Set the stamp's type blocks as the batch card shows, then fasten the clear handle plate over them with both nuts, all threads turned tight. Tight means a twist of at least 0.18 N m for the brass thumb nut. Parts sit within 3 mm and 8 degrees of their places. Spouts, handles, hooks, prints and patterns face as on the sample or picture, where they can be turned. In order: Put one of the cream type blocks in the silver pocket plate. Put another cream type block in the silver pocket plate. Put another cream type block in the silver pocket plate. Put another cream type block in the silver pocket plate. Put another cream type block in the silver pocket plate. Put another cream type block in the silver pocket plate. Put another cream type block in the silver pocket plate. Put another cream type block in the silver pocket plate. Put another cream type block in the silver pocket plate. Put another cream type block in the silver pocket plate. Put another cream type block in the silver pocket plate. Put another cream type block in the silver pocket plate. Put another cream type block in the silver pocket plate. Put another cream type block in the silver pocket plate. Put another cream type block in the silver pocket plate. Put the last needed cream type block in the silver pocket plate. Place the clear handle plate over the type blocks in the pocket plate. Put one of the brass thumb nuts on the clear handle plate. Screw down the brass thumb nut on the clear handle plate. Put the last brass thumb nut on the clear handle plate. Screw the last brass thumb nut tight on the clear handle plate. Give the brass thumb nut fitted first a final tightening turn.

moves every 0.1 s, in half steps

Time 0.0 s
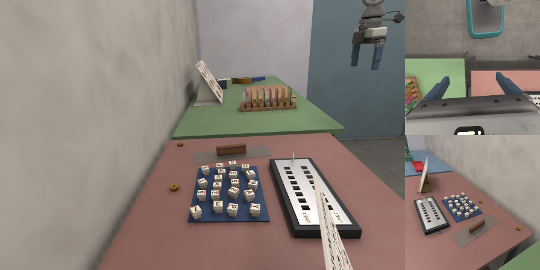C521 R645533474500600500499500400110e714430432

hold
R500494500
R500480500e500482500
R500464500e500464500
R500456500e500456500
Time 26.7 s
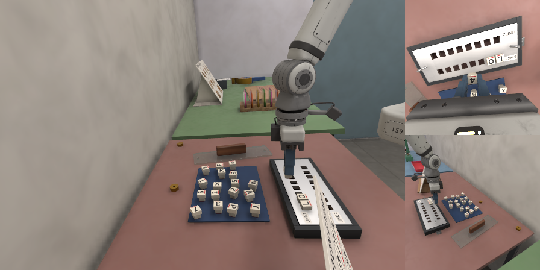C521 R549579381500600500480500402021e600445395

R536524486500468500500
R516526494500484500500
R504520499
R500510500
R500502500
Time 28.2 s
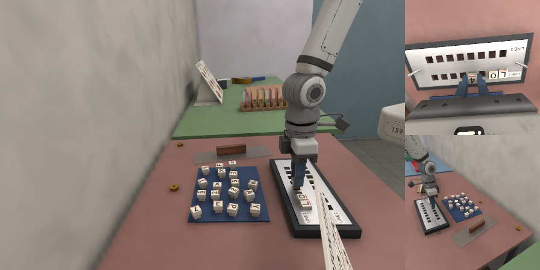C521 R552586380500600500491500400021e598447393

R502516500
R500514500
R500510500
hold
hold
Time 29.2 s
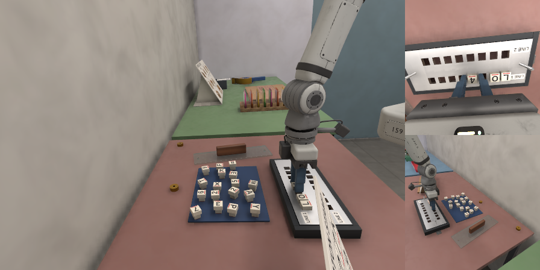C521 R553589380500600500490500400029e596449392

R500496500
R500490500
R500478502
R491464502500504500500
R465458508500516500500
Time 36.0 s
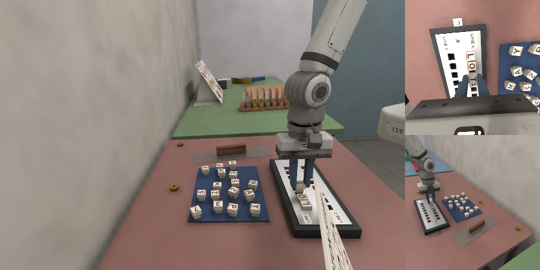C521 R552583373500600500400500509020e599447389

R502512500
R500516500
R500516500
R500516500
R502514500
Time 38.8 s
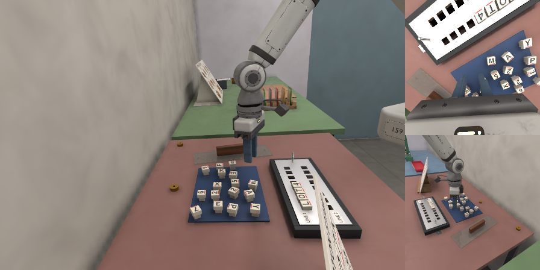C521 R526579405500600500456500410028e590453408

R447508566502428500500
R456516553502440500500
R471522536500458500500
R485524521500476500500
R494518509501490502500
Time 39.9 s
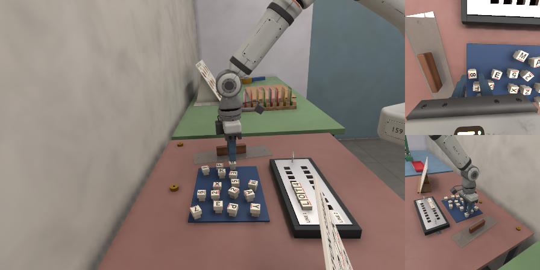C521 R515584418500600500503500400028e583462415

R500512500
R500524502
R500526502
R500522500
R502514500
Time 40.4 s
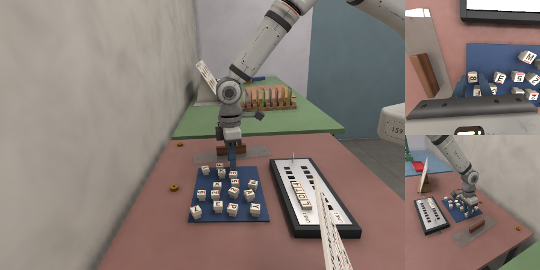C521 R515590418500600500503500400028e581465415

hold
hold
R500498500500502500472
hold
hold
hold
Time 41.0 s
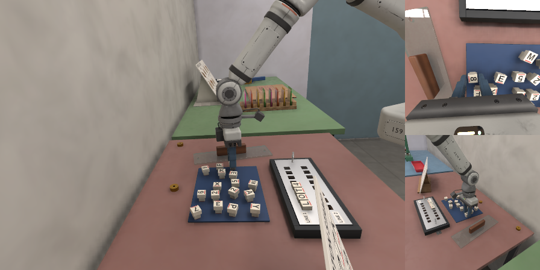C521 R515590418500600500502500400028e580466415

hold
hold
hold
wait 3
R500496500
R500490500
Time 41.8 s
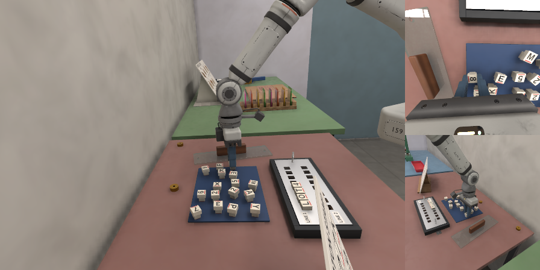C521 R515590418500600500502500400021e580466415

R500476500
R502460499500502500500
R513442491500512500500
R523434481500528500500
R541446465500552500500
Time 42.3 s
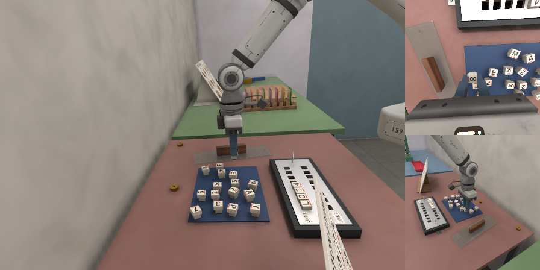C521 R518578416500600500492500400021e586457414

R554466453500572500500
R565484444500584500500
R569496443498588500500
R572500441498590500500
R570500441498592500500
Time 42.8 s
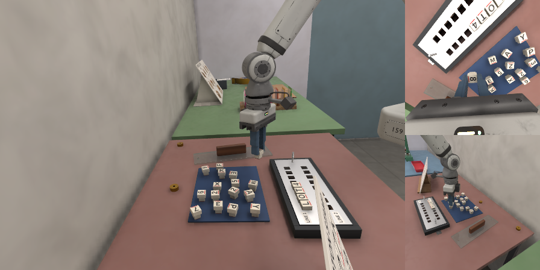C521 R535574402500600500426500433021e597446406

R570500441500592498500
R567504442500588498500
R557516450500576500500
R549530460498562500500
R530538476498540500500
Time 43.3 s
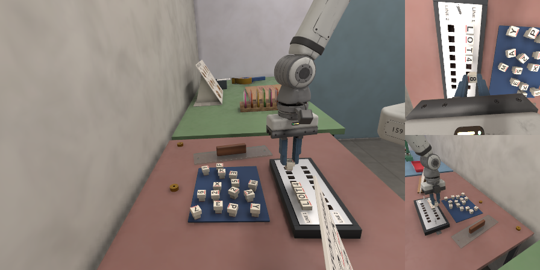C521 R551577388500600500400500500021e602442398

R513540489500520500500
R505528497
R500514500
hold
R500500500
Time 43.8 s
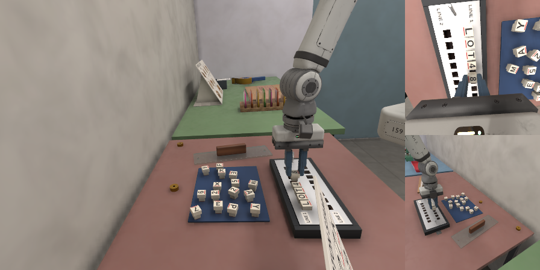C521 R553583386500600500400500509021e599445397

hold
hold
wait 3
R500506500
R500512500
R500514500
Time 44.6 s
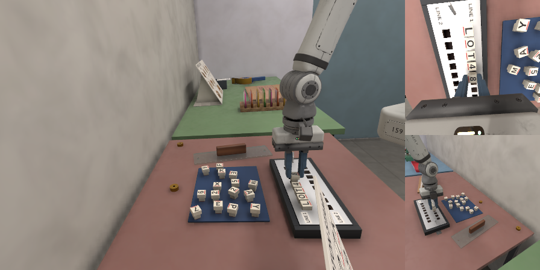C521 R553585386500600500400500509021e598446396

R500516500
R500518500
R500516500
R500508500
hold
hold
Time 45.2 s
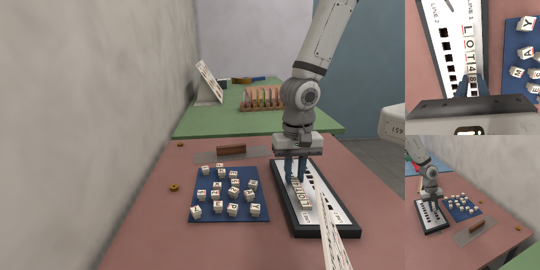C521 R553588386500600500400500509021e596448396

R500502500500500500510
R500502500500500500505
hold
hold
R501498502
R501494502
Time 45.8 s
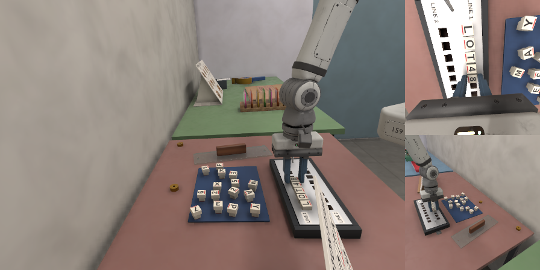C521 R553589386500600500400500509026e596449396

R500486500
R498476500
R486466497
R464458496500498500500
R436464493500496500500
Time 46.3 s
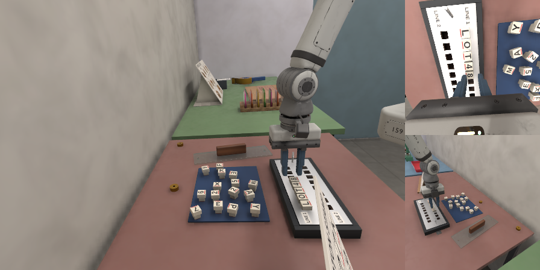C521 R550582386500600500400500509026e599445397

R412478489500496500500
R394492487500496500500
R386498487500496500500
R384500487500496500500
R386502485500496502500
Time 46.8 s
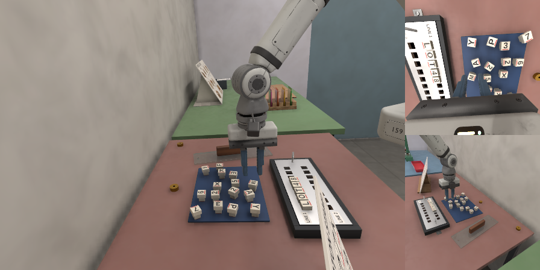C521 R522578382501600500400501505026e588457396

R397506486500496502500
R408512488500496502500
R430518491
R458524494500498502500
R482522498
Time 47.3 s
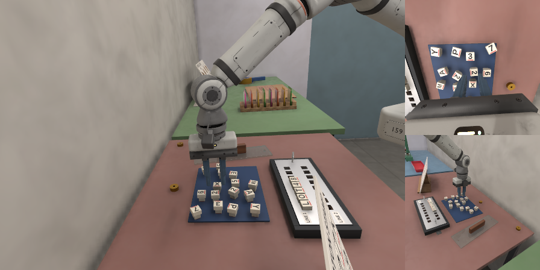C521 R500582379500600500400500502026e577474395

R494514501
hold
R500500500500500500500
hold
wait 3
R502512499
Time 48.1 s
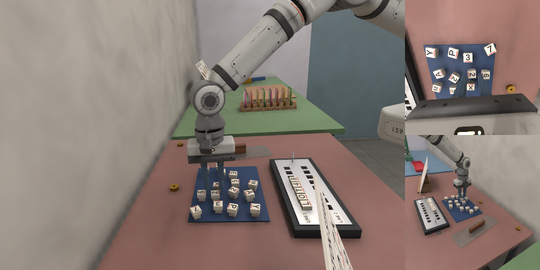C521 R500584379500600500400500501026e576476395

R503524497
R502528499
R502522500
R502512500
R500504500
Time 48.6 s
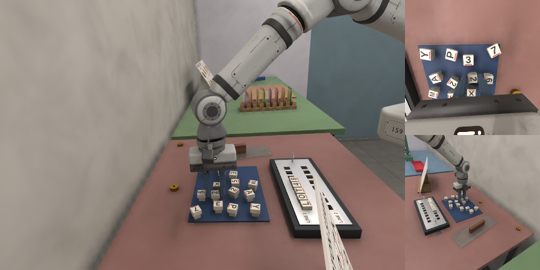C521 R500590379500600500400500501026e575479394

hold
R500500500500500500475
hold
hold
R500498500
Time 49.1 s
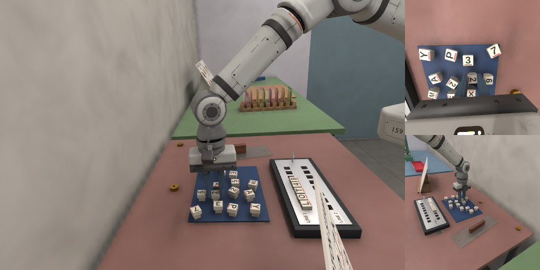C521 R500590379500600500400500501021e575479394

hold
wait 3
R500496500
R500492500
R502478500
R502462500
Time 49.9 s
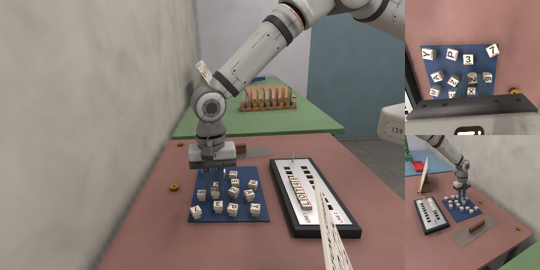C521 R500587379500600500400500501020e576478394

R506442501
R518432504
R545444511500502500500
R572466517500504500500
R593484524500504500500
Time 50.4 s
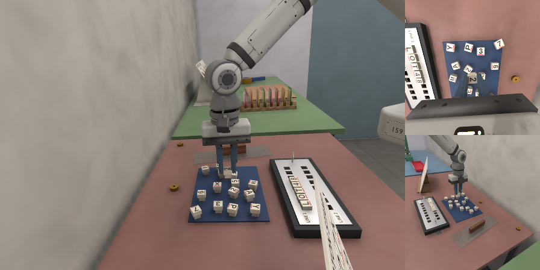C521 R511574382499600500400499503020e584463396

R607494528500504498500
R617498528500504498500
R621500529500506498500
R617500528500506498500
R607502526500504498500
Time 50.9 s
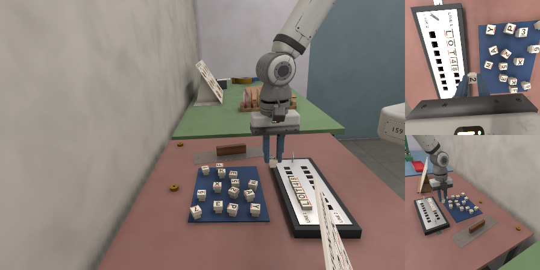C521 R542574389500600500400500508020e599445400

R586516520500504500500
R562534515
R533542508
R512538503
R502526500
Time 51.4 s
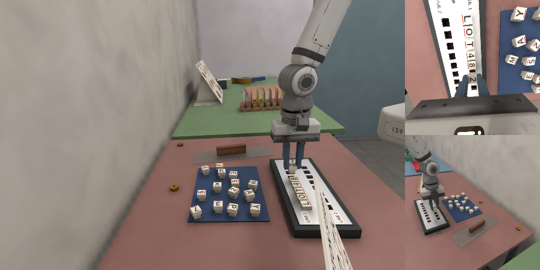C521 R554583392500600500400500509020e600444400

R500514500
hold
hold
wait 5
R500506500
R500512502
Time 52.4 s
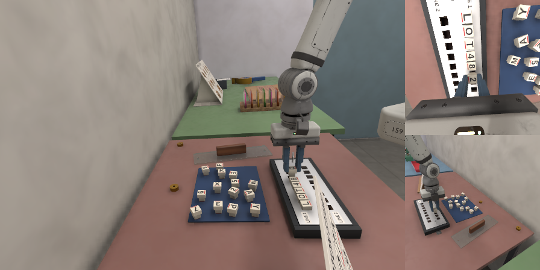C521 R554584392500600500400500509020e599445400

R500516502
R500516500
R500516500
R500516500
hold
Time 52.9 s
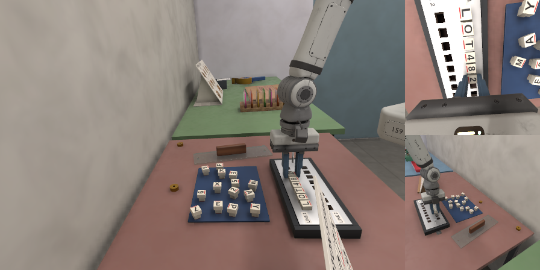C521 R553589392500600500400500509021e596448400

hold
hold
R502500500500500500510
R502500500500500500508
hold
hold
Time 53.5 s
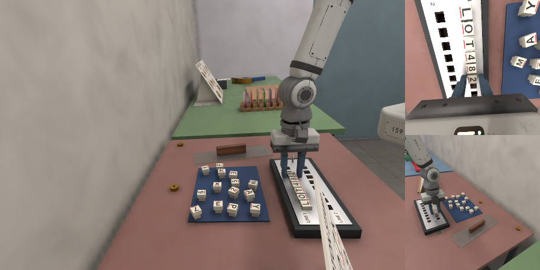C521 R554589392500600500400500509028e595448400

R500498500
R500496500
R498486500
R498472500
R487462495500488500500
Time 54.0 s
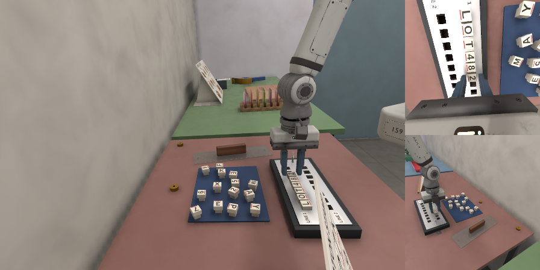C521 R553586392500600500400500509028e597446400

R466460486500468500500
R442466476500450500500
R425480468500434498500
R414492463500422498500
R406498461500414500500
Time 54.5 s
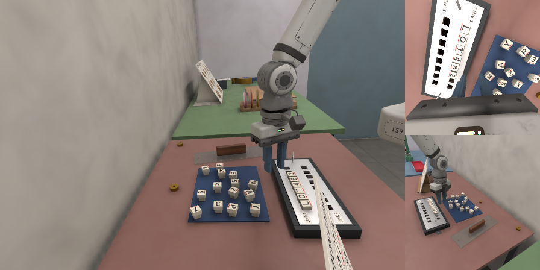C521 R537579385501600500408501460028e595449397

R405500461500412502500
R405500461500412502500
R403500458500412500500
R403502458500412500500
R405502461500412502500
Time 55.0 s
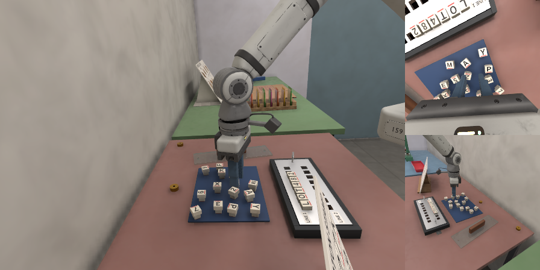C521 R511579374501600500466501406028e583465392

R406500461500414502500
R414504463500420500500
R425512468500430500500
R444518478500448502500
R464522487500468502500
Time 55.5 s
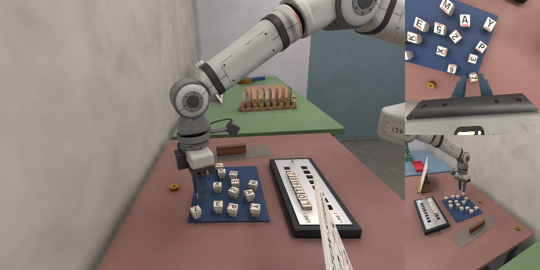C521 R490581366501600501533500406028e573488388

R481520491500484502500
R493514496
R498506500
hold
R500500500
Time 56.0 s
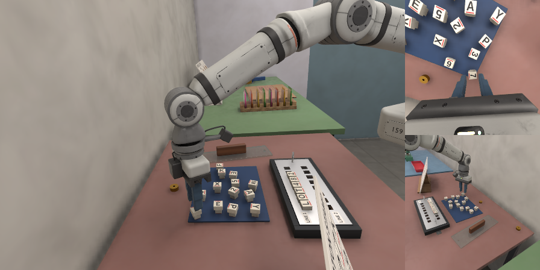C521 R488584365500600500539500408028e572493387

hold
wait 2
R500510500
R498522500
R498526500
R500522500
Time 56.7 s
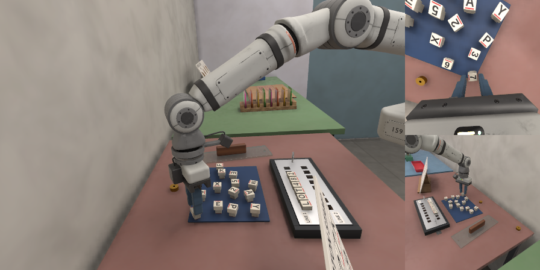C521 R488588364500600500539500408028e571496387

hold
hold
hold
R500500500500500500472
hold
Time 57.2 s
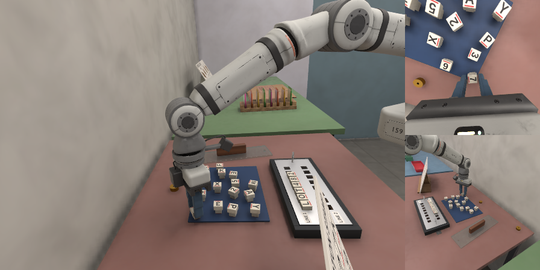C521 R488590364500600500539500408023e571497387

hold
hold
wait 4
R500496500
R500492500
R500478500
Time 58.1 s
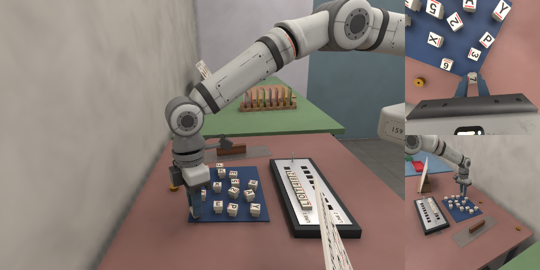C521 R488589364500600500539500408020e571496387

R502464500
R509446504500506500500
R522436509500518500500
R544444523500540500500
R566462534498558500500
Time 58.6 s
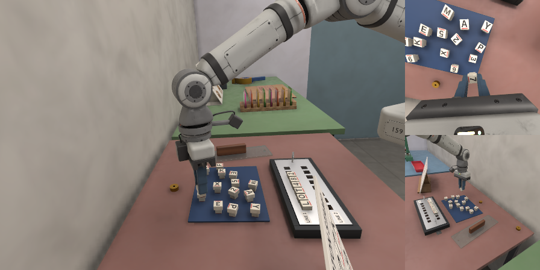C521 R494575368500600500519500402020e575482388

R582480542498572500500
R590492546500580498500
R596498548500584498500
R597500550500586498500
R597498550500586500500
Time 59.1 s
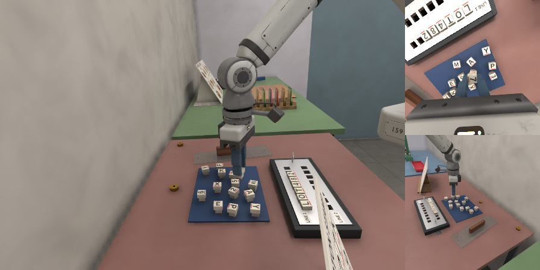C521 R519574380500600500446500416020e587458395

R595498549500586500500
R596500548500586498500
R595500549500586498500
R591502549500584498500
R586506543498578500500
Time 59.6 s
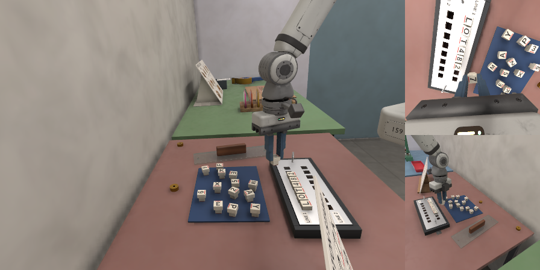C521 R544574393500600500402500479020e600444401

R572520536500564500500
R555532528500548498500
R531538516500528498500
R513536507500512500500
R503524503
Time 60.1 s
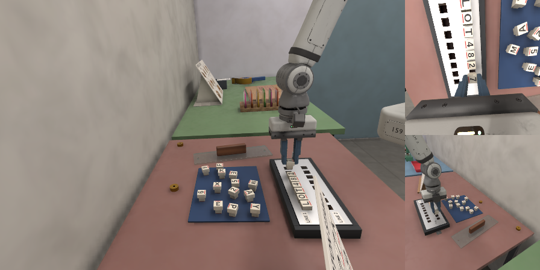C521 R554583399500600500400500510020e600443404

R500512500
hold
hold
R500500500
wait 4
R500506500
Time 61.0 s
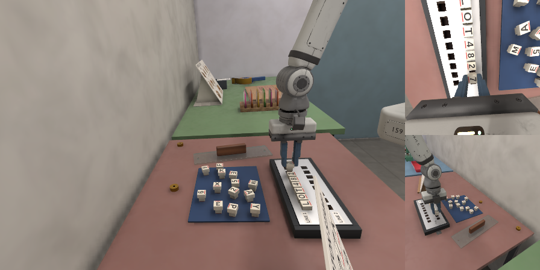C521 R554584399500600500400500509020e599444404

R500512500
R500516500
R500516500
R500516500
R500514500
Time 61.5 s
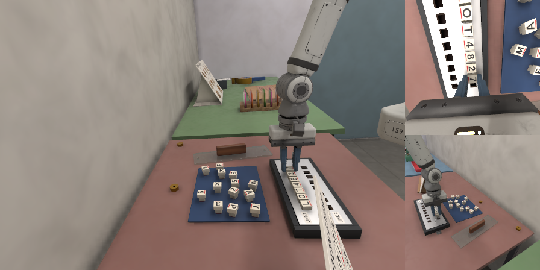C521 R554588398500600500400500509020e596447404

R500510500
hold
hold
R500502500500500500510
R500502500500500500505
hold
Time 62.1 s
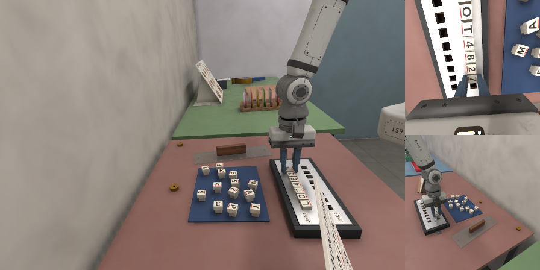C521 R554589398500600500400500509026e595448404

R500500500
R502496500
R502494500
R498484500
R496470501500498500500
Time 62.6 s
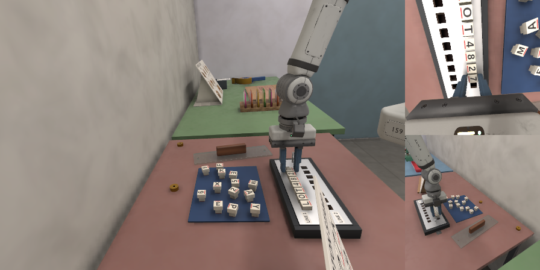C521 R554587398500600500400500509025e596447404

R483460502500484500500
R461458507500464500500
R438468510500442500500
R419482512500426500500
R408494513500416500500
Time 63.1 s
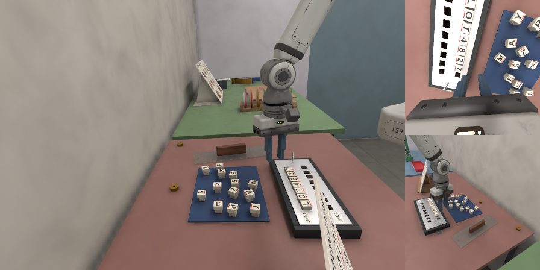C521 R542579400500600500405500470025e597446406

R404498516500410500500
R404500516502408500500
R404502514502410500500
R410506514500416500500
R421510514500424502500
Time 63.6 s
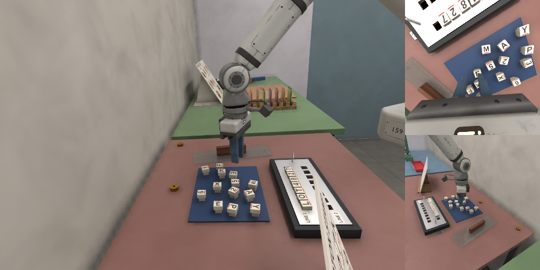C521 R516579404501600500457500410025e585459408

R438516510500440502500
R460524505500460500500
R479524503500478500500
R493516502
R500506500
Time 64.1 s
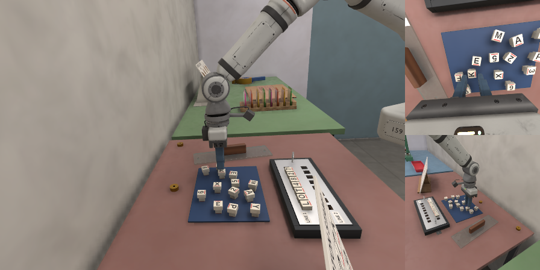C521 R506584406501600500489500401025e579469409

hold
hold
hold
hold
hold
R500512502
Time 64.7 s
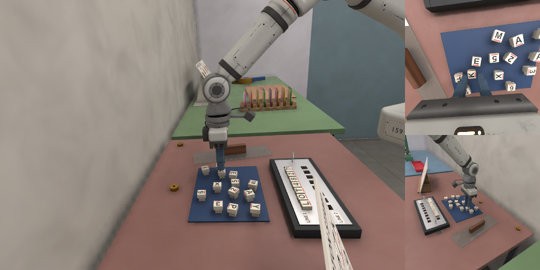C521 R506584406500600500489500401025e579469409

R501522502
R501528502
R500524502
R500512500
hold
